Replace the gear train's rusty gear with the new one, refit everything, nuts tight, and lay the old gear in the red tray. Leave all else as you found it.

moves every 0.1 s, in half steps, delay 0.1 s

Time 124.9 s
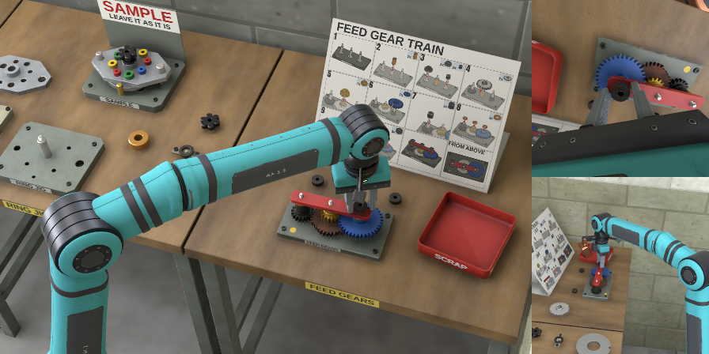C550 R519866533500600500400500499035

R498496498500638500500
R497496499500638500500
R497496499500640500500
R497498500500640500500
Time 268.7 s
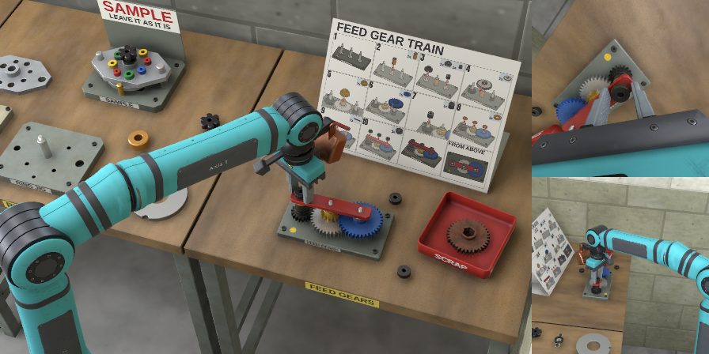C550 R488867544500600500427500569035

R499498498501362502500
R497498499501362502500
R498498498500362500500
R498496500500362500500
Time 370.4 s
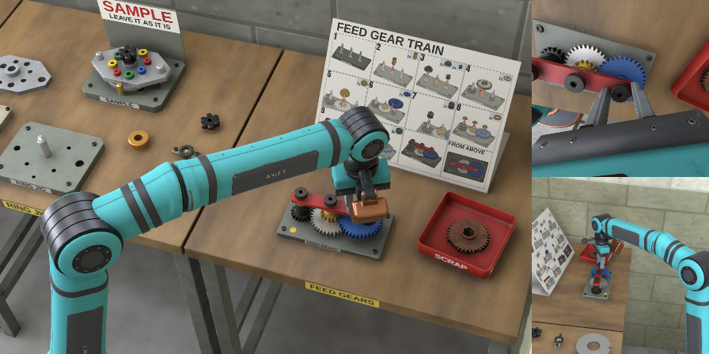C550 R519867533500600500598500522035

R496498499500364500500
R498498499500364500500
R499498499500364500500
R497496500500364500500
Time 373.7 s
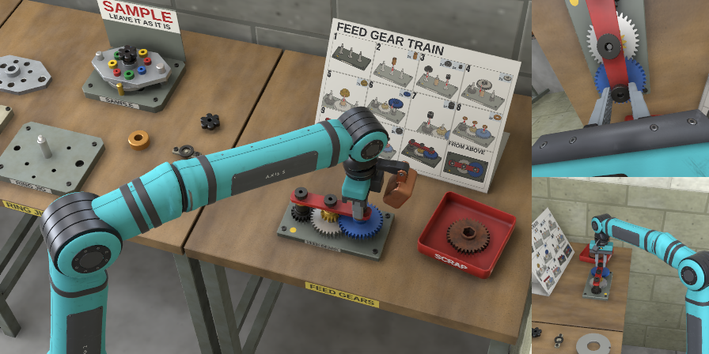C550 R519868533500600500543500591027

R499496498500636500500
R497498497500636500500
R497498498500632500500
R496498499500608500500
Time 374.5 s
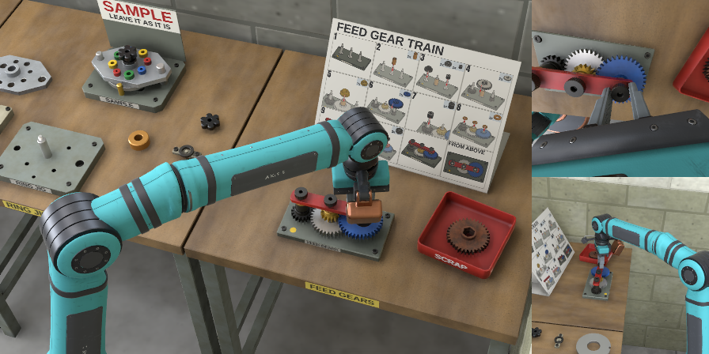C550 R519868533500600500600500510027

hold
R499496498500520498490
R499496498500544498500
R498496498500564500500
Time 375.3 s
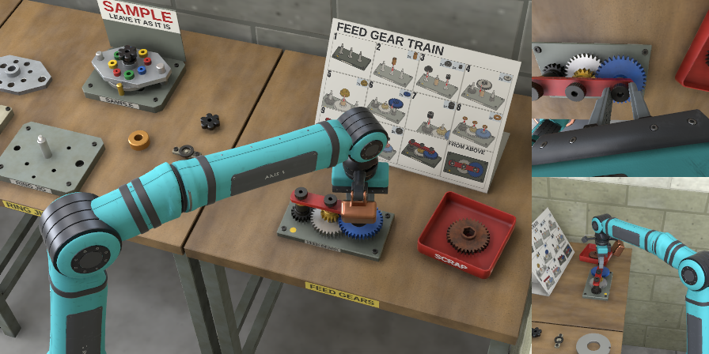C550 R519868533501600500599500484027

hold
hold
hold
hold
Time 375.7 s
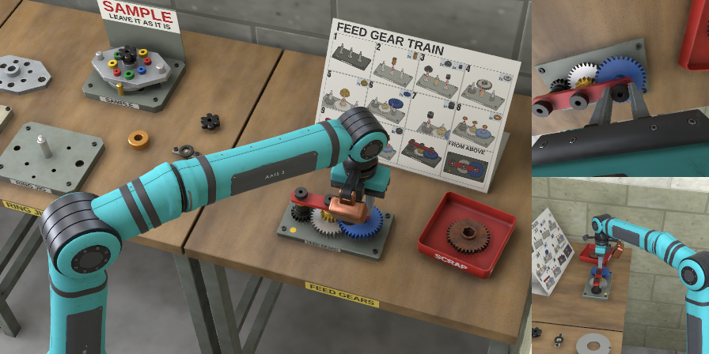C550 R519868533500600500593500464026

R497496499500502500518
hold
hold
hold
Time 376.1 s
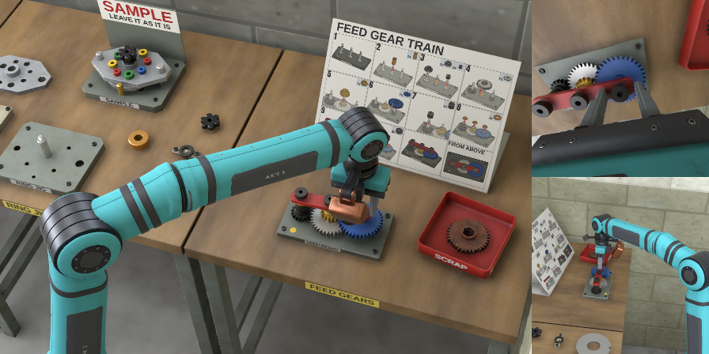C550 R519867533500600500593500464044

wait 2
R497490499
R497480499
R497460499
R497438497500500500540
R492410484500500500540
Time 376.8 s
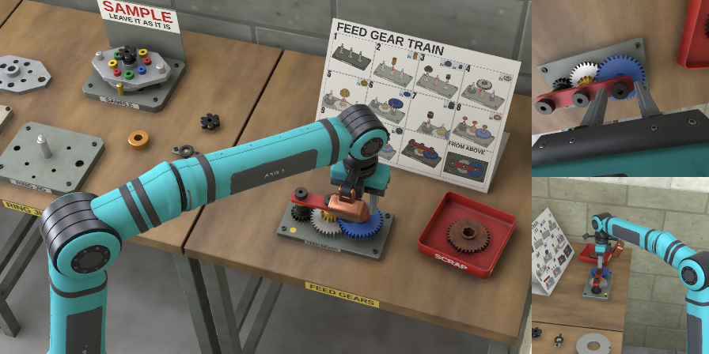C550 R519865533500600500593500464044

R486388469500500500540
R476386445500500500540
R472402429
R474430433
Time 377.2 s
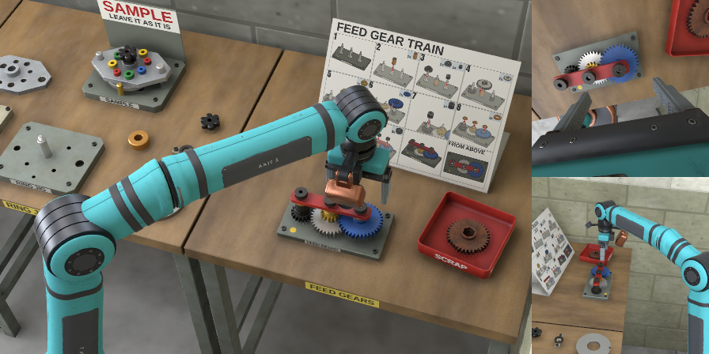C550 R517848528500600500593500463109

R478452450
R488474475
R494488490
hold
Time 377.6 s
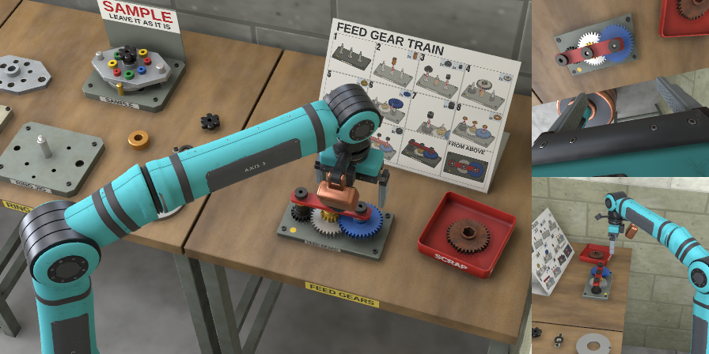C550 R514838519500600500593500464110

hold
hold
hold
hold
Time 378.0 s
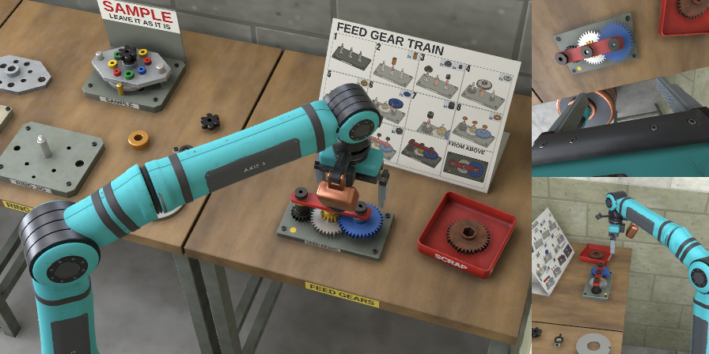C550 R514838519500600500593500464110

hold
hold
hold
hold
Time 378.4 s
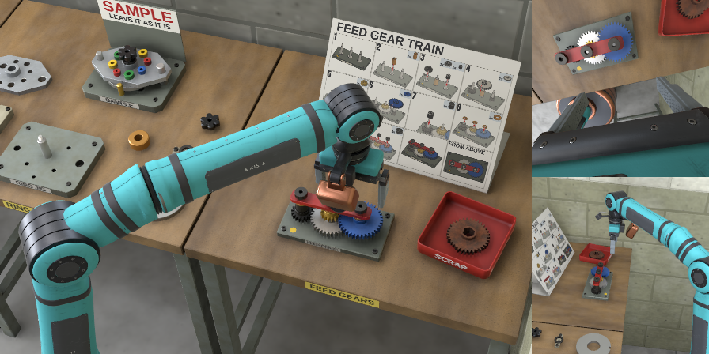C550 R514838519500600500593500464110

done
